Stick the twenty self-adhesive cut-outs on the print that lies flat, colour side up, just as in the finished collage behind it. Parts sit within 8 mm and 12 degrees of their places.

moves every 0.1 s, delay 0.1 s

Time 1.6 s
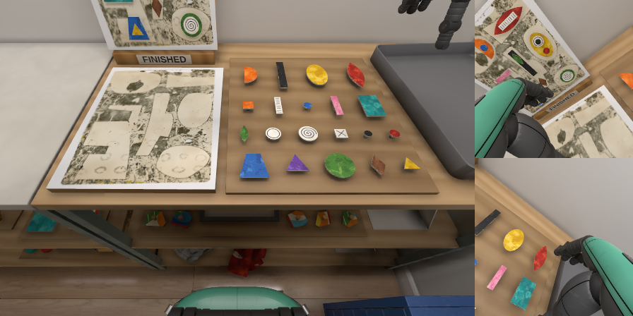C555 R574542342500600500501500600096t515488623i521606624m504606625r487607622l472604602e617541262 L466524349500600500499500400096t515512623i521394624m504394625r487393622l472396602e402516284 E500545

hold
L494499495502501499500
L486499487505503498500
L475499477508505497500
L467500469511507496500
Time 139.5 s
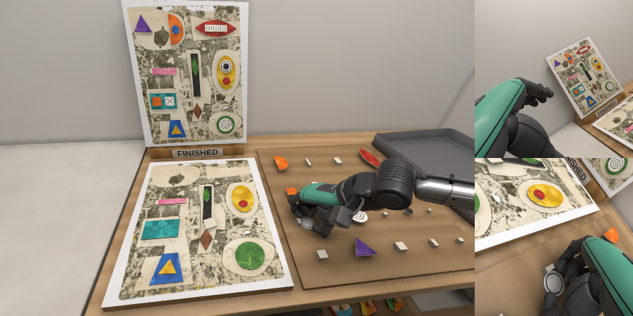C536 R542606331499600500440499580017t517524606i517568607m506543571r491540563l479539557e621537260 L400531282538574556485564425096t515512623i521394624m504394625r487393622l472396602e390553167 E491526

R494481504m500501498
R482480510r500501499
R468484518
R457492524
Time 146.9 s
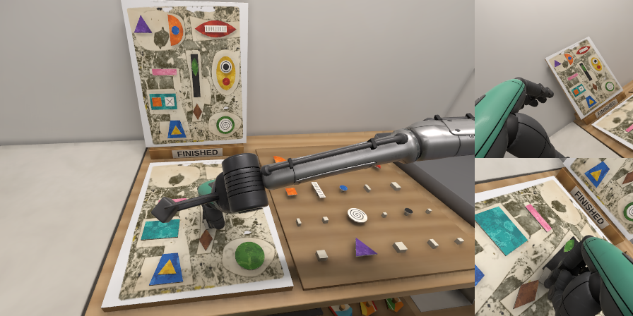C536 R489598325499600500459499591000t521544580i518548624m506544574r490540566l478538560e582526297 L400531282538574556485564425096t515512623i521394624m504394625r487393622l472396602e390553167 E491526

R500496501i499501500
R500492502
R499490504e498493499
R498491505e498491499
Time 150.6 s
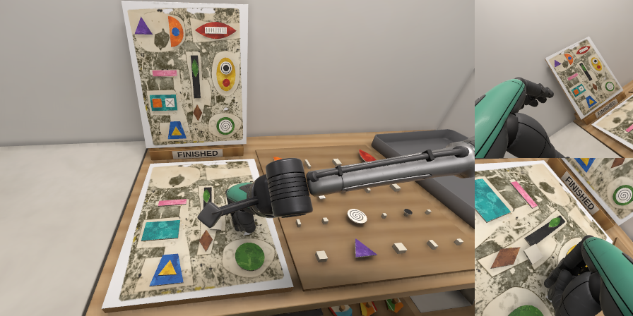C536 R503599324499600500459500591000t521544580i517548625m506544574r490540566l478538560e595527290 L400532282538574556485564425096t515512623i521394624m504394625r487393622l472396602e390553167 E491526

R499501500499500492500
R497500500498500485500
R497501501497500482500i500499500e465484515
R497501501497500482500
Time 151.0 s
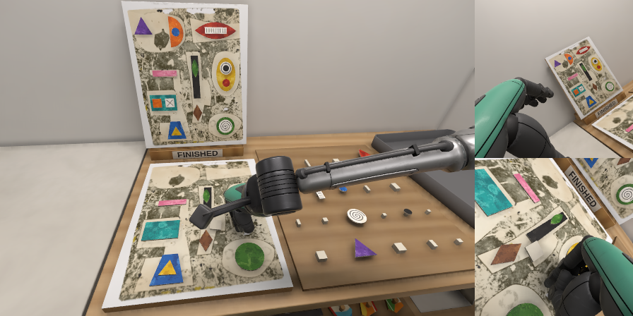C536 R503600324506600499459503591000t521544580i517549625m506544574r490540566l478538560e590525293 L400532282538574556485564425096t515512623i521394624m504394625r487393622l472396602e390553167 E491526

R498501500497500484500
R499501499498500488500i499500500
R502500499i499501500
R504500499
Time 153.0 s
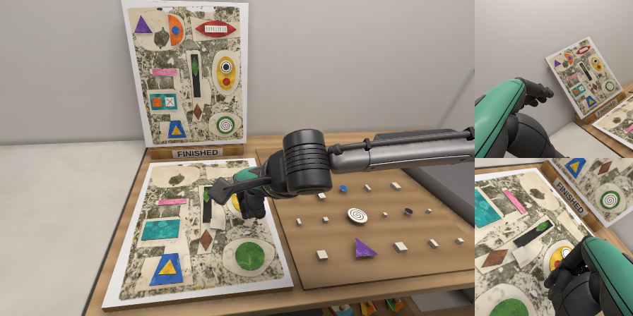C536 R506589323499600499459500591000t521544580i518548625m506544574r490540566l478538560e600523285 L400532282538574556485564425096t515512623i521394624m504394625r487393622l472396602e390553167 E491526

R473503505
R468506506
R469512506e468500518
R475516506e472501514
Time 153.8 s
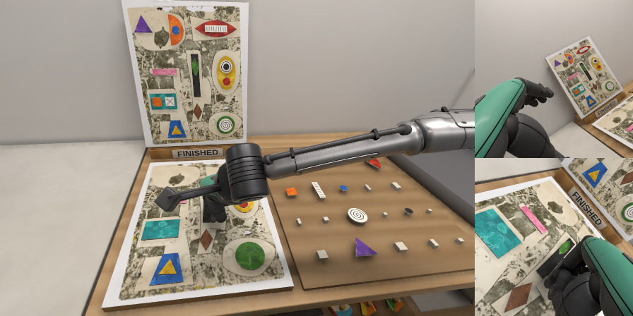C536 R489597327499600499459501591000t521544580i518548625m506544574r490540566l478538560e582524296 L400532282538574556485564425096t515512623i521394624m504394625r487393622l472396602e391553167 E491526

R501502500
hold
R502499499i499501500
R503497499
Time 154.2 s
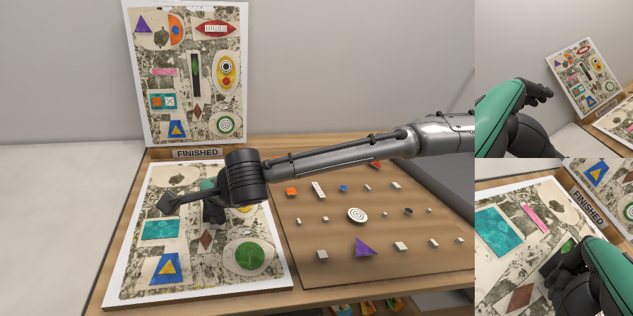C536 R489598327499600499459500591000t521544580i518547624m506544574r490540566l478538560e582525297 L400531282538574556485564425096t515512623i521394624m504394625r487393622l472396602e390553167 E491526

R503494500
R504493500
R505494500i500502501
R506494500
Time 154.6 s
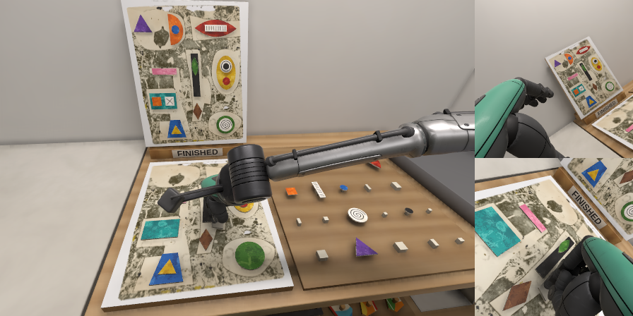C536 R490596327499600499459500591000t521544580i517546624m506544574r490540566l478538560e583524296 L400531282538574556485564425096t515512623i521394624m504394625r487393622l472396602e390553167 E491526

R507495500
R507496500
R505498500
hold
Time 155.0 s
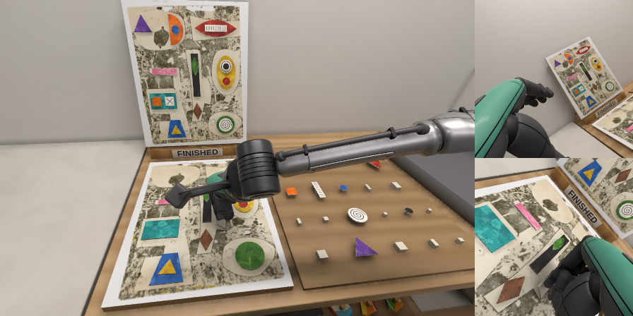C536 R493594327499600499459500591000t521544580i517548625m506544574r490540566l478538560e586524294 L400531282538574556485564425096t515512623i521394624m504394625r487393622l472396602e390553167 E491526

hold
hold
R500499500
R501498500
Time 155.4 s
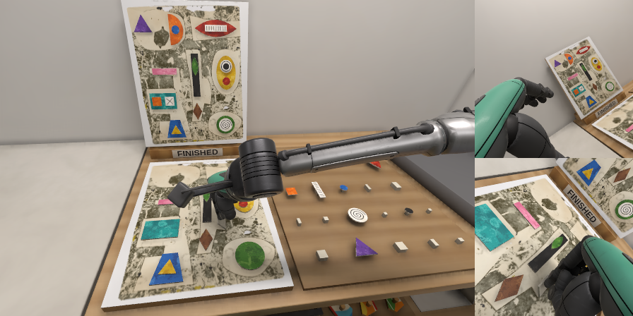C536 R494594327499600499459500591000t521544580i517548625m506544574r490540566l478538560e587523294 L400531282538574556485564425096t515512623i521394624m504394625r487393622l472396602e390553167 E491526

R503497500
R504498500
R505499500
R506500500
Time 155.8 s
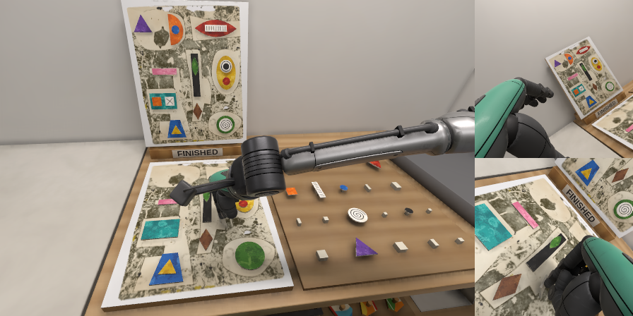C536 R494593327499600499459500591000t521544580i517548625m506544574r490540566l478538560e588523293 L400531282538574556485564425096t515512623i521394624m504394625r487393622l472396602e390553167 E491526

R506500500
R506501500
R506501500
R506501500
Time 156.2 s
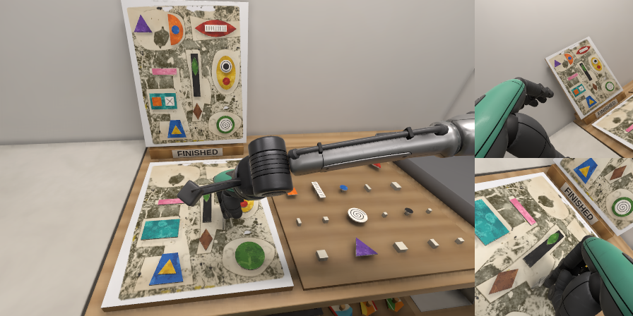C536 R497593327499600499459500591000t521544580i517548625m506544574r490540566l478538560e590524292 L400531282538574556485564425096t515512623i521394624m504394625r487393622l472396602e390553167 E491526

R504501500
hold
hold
hold
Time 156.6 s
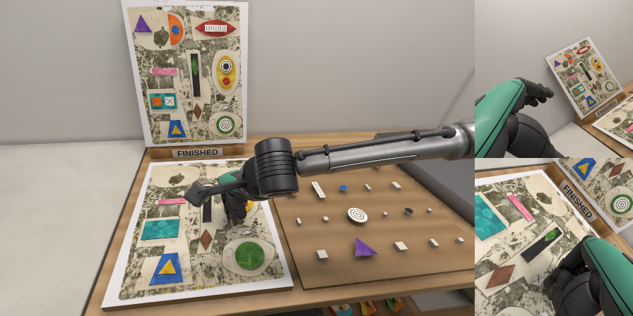C536 R498594327499600499459500591000t521544580i517548625m506544574r490540566l478538560e591524292 L400531282538574556485564425096t515512623i521394624m504394625r487393622l472396602e390553167 E491526

R503502500
R506504500
R508507500i499500500
R507508499e503501498
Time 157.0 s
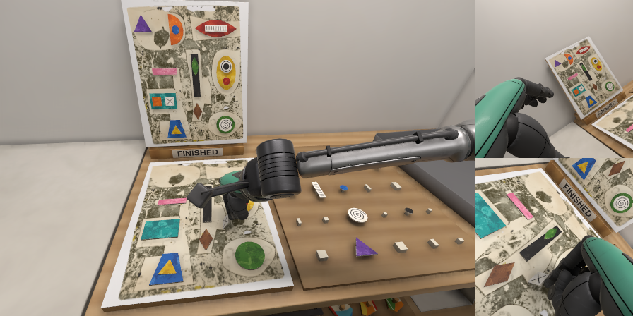C536 R500595327499600499459500591000t521544580i518548625m506544574r490540566l478538560e593525291 L400531282538574556485564425096t515512623i521394624m504394625r487393622l472396602e390553167 E491526

R506508500
R504506500
R503505500
R502505500500500499500
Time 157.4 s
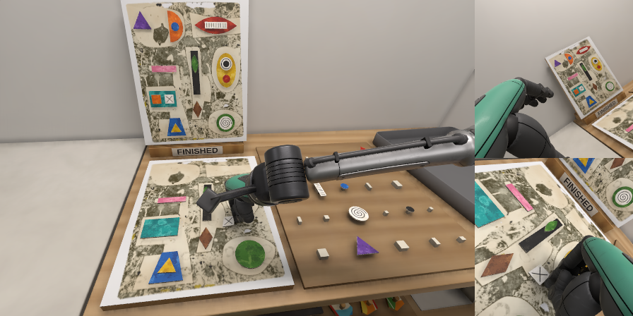C536 R502597327499600499459500591000t521544580i517548625m506544574r490540566l478538560e594525290 L400530282538574556485564425096t515512623i521394624m504394625r487393622l472396602e390553167 E491526

R499502500500500492500
R497500500501500485500
R496500500501500481500
R497500500500500482500
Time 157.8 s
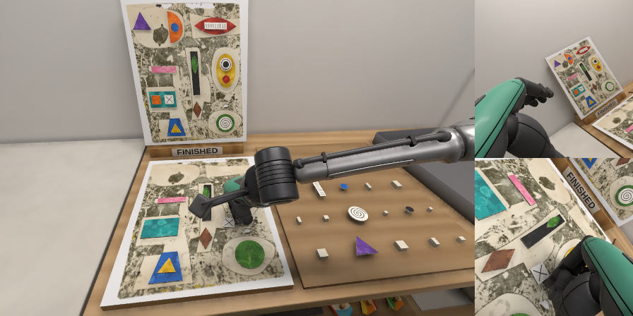C536 R502598327510600500459504591000t521544580i517548625m506544574r490540566l478538560e589523293 L400530282538574556485564425096t515512623i521394624m504394625r487393622l472396602e390553167 E491526

R500500500500500488500
R504500500
R506500500e503497498
R507499500500500501500e505497497
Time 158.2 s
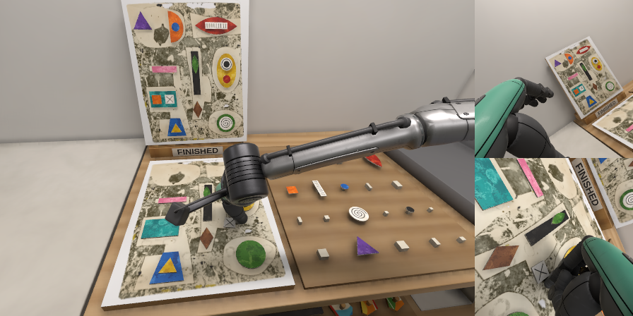C536 R503598327527596500461511591000t521544580i517548625m506544574r490540566l478538560e581520296 L400531282538574556485564425096t515512623i521394624m504394625r487393622l472396602e391553167 E491526

R506494500500500505500
R504489500500500509500
R502482500500500513500
R500480500499500515500
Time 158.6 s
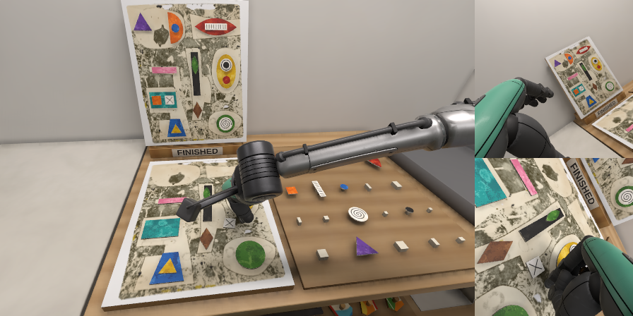C536 R505596327521598500460508591000t521544580i517548625m506544574r490540566l478538560e586520293 L400531282538574556485564425096t515512623i521394624m504394625r487393622l472396602e391553167 E491526

R499481500499500514500
R498485500500500511500
R498491500500500507500
hold
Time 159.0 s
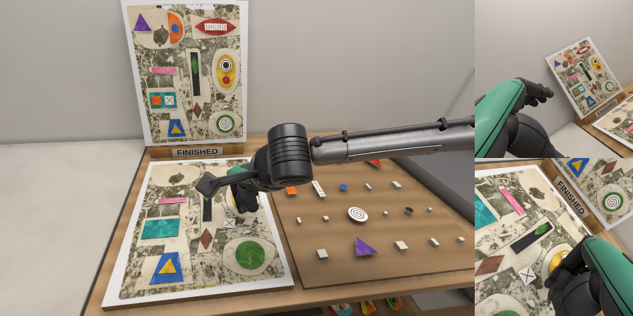C536 R504589327502600500459501591000t521544580i517548625m506544574r490540566l478538560e596522288 L400531282538574556485564425096t515512623i521394624m504394625r487393622l472396602e390553167 E491526

hold
hold
Rt500500502i499503501
Rt499498518i498517504
Rt497481538i497537503
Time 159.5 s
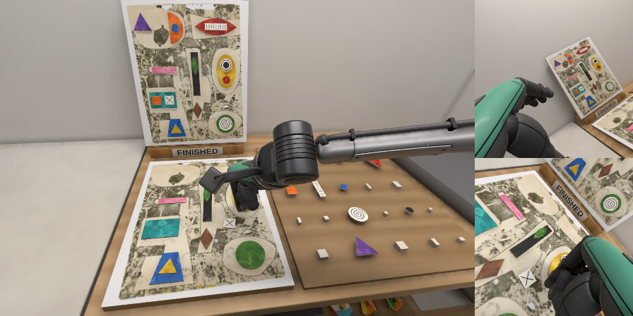C536 R504588327499600500459500591000t521544581i517549625m506544574r490540566l478538560e597522287 L400531282538574556485564425096t515512623i521394624m504394625r487393622l472396602e390553167 E491526

Rt496458540i499547499
Rt496448523i500541495l501501500
Rt498463506
hold
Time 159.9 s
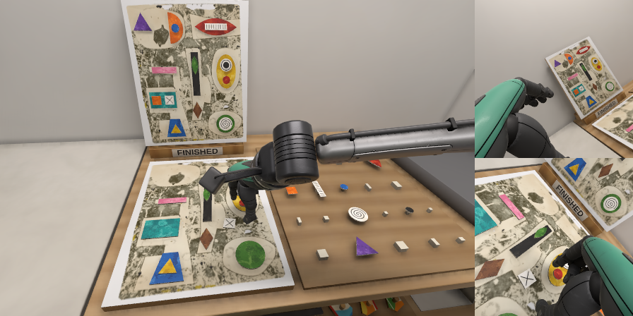C536 R504588327499600499459500591046t516507625i515592627m506544574r490540566l478539560e597522287 L400531282538574556485564425096t515512623i521394624m504394625r487393622l472396602e390553167 E491526

Rt499493499
hold
hold
hold
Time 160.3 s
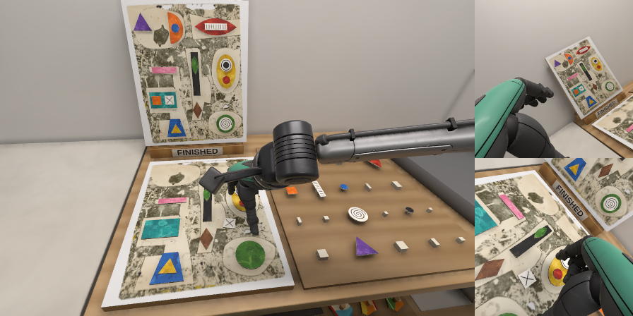C536 R504588327499600499459500591069t515488623i515601625m506544574r490540566l479539560e597522287 L400531282538574556485564425096t515512623i521394624m504394625r487393622l472396602e390553167 E491526

hold
hold
R498501500500502500500t500507502i500498500
R497503500500504500500t500512502i500493500
R496504501500506500500t500514501i500490500
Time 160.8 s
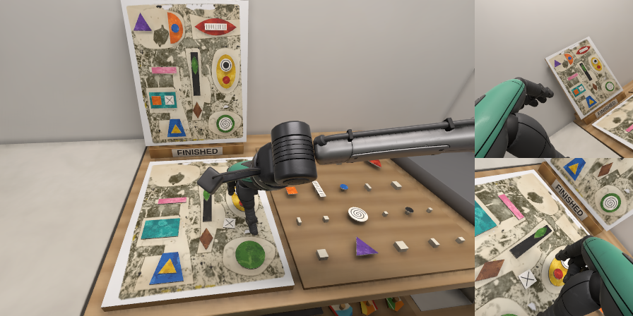C536 R503588327499600499461500592065t515491624i515598626m506544574r490540566l479539560e596522288 L400531282538574556485564425096t515512623i521394624m504394625r487393622l472396602e390553167 E491526

R495504501500506500500i500493498
R495504500500506500500i500491490e489496506
R496504500500506500500t500502497i500488483
R497504500500506500500t501506493i501489485
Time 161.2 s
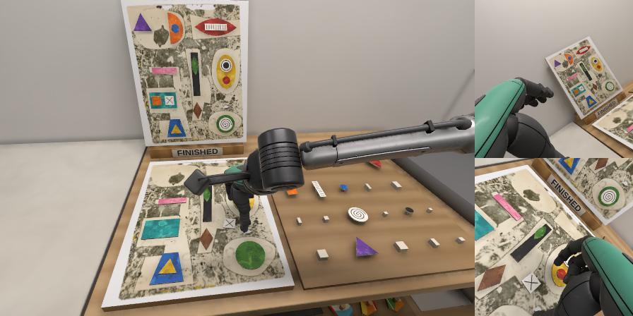C536 R501590327499600499469500595046t515503624i515584620m506544574r490540566l479539560e592522290 L400531282538574556485564425096t515512623i521394624m504394625r487393622l472396602e390553167 E491526

R497505500500506500500t501511484i501491491
R496505501500506500500t501510485
R496505501500506500500t500510489
R497505500500506500500t499504498
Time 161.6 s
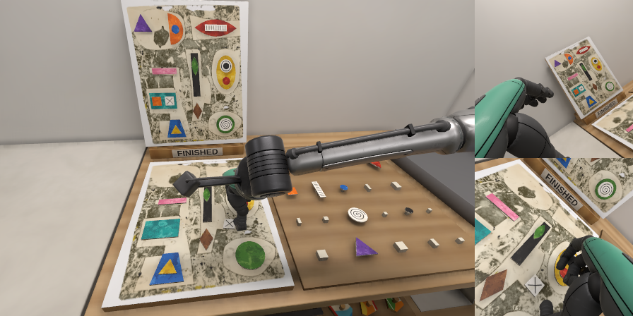C536 R500593328499600499478501597028t516516609i517573607m506544574r490540566l479539560e589522292 L400531282538574556485564425096t515512623i521394624m504394625r487393622l472396602e390553167 E491526

R498505500500506500500t499504500i501493498m500500498r500500499l500500498
R498505500500506500500t500500499i500498500m500500499r500499500l500500499
R498505500500506499500t501504499m500500501r500500501
R498506500500506500500t501505498i500496500m500500501r500500499
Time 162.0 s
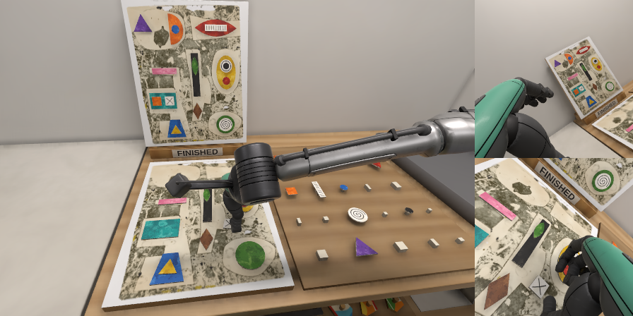C536 R499595328499600499486501599022t516520607i517569607m506544573r490540566l478539559e585523294 L400531282538574556485564425096t515512623i521394624m504394625r487393622l472396602e390553167 E491526

R498506500500506500500t501512496i502488495m500500497r500500497l501500498
R499506500500506500500t501501500i500501501m500499500r499500500l501500501
R499505500500506500500t500498501i499506502m500500501r500500501
R499506500500506500500
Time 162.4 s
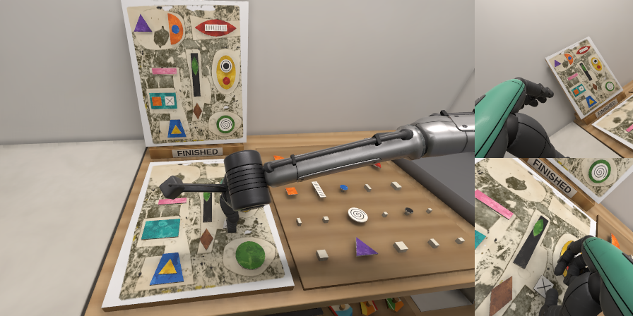C536 R498598328499600499495501600013t517527605i518566606m506543573r490540565l479539559e582524296 L400531282538574556485564425096t515512623i521394624m504394625r487393622l472396602e390553167 E491526

R499506500500506500500
R499506500499506500500t500499500
R499506500499506500500e491500503
R500505500500504500500
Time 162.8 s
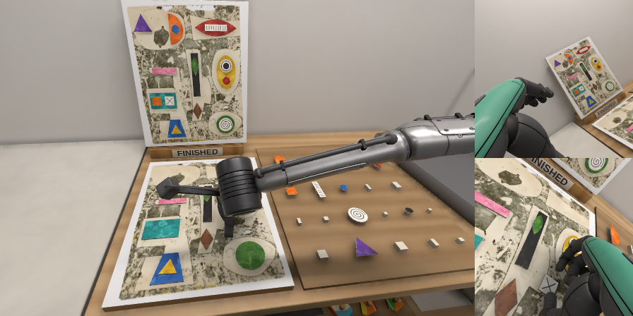C536 R498600328499600498503502600018t517524606i517571608m506544574r490540566l479539560e579526298 L400531282538574556485564425096t515512623i521394624m504394625r487393622l472396602e390553167 E491526

R500505500500503500500
R500505499
R500505500
R501504500
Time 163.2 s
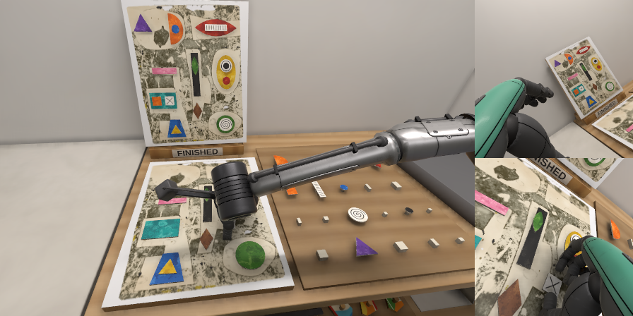C536 R497602328499600498508502600019t517524606i517571608m506544574r490540566l479539560e577526298 L400531282538574556485564425096t515512623i521394624m504394625r487393622l472396602e390553167 E491526

R501504500
hold
R500502499
hold
hold
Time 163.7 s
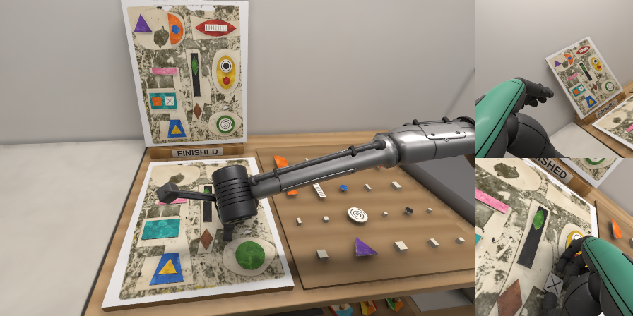C536 R498604328498600498508502600018t517524606i517570607m506544574r490540566l479539560e577527299 L400531282538574556485564425096t515512623i521394624m504394625r487393622l472396602e390553167 E491526

hold
Rt500505500i500496501
hold
Rt501504500
Ri501495500
Rt500501500
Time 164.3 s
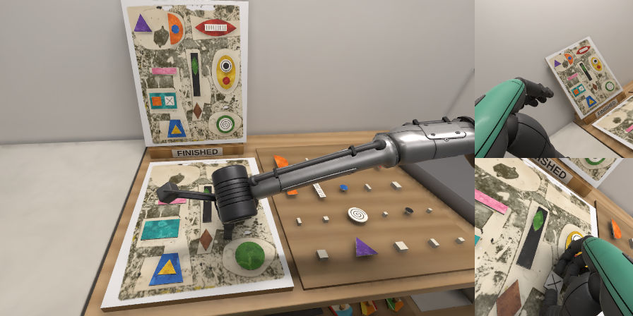C536 R498604328498600498508502600013t517528606i517568607m506544574r490540566l479539560e577527299 L400531282538574556485564425096t515512623i521394624m504394625r487393622l472396602e390553167 E491526

Rt500502500i500496501
Rt500502500i500496501
Rt500499499i500499500
R501502498t500501499i500499499m500500498r500500498l500500498
Rm500500497r500500497
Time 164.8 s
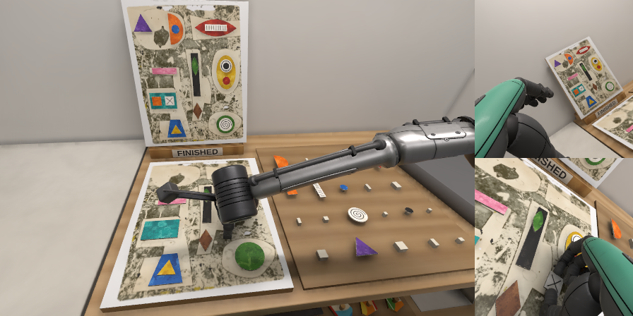C536 R498603328498600498508502600011t517528607i518565608m506544574r490540566l479539560e577527299 L400531282538574556485564425096t515512623i521394624m504394625r487393622l472396602e390553167 E491526

R500500499t500502500i500497500m500500497r500500497l500500497
R500499499m500500497r500500497
R500494499m500500497r500501498l500501498
R499488499500499500500t500502499
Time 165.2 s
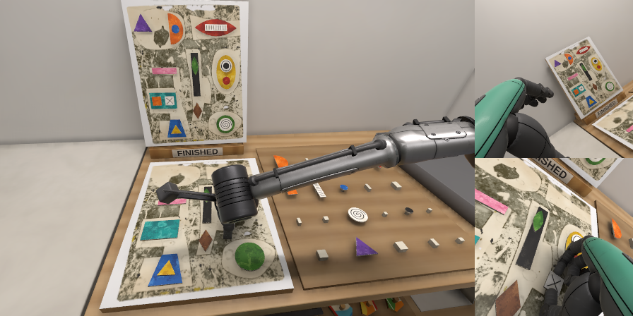C536 R498603328499600498508502600011t517529607i518565608m506544571r490540562l479539557e577527299 L400531282538574556485564425096t515512623i521394624m504394625r487393622l472396602e390553167 E491526

R490485498501498500500r500501499
R475486497501495500500e481493504
R460490496500493500500e467494507
R450495495500492500500e457499508
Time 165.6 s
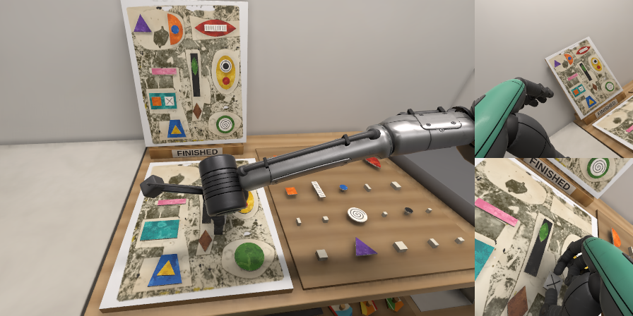C536 R490598327499600499503501600010t517529607i517564608m506544569r490541561l478540556e574525299 L400531282538574556485564425096t515512623i521394624m504394625r487393622l472396602e390553167 E491526

R449501493500492500500e457504507
R453504494501492500500e459504504
R463508495501493500500
R477512497501495501500
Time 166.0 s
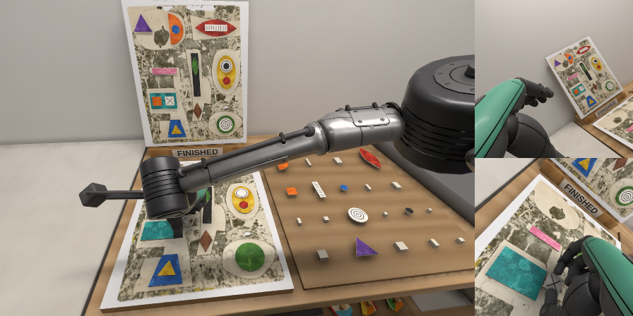C536 R470599324500600499492501600010t517529607i517564608m506544569r490541561l478540556e557525302 L400531282538574556485564425096t515512623i521394624m504394625r487393622l472396602e391553167 E491526

R490511499
R497506499
hold
hold
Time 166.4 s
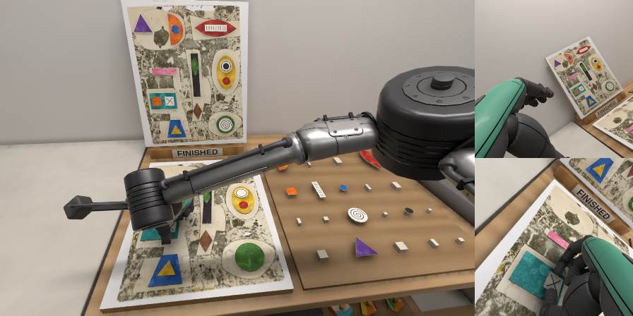C536 R466602324499600499489501599010t517529607i517564608m506544569r490541561l478540556e551528302 L400531282538574556485564425096t515512623i521394624m504394625r487393622l472396602e390553167 E491526

hold
R500498501
R500496500500499500500
R500497499500498500500
R500501497500497500500
